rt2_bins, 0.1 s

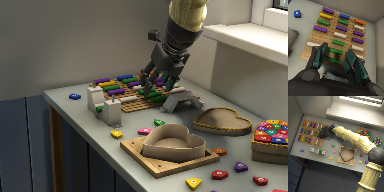R 880 -144 861, 23 53 -82, 92 -39 1, 58. Camera -123 -899 1295, 73 58 -35, 63 -78 1

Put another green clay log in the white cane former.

0 129 128 128 126 128 128 124
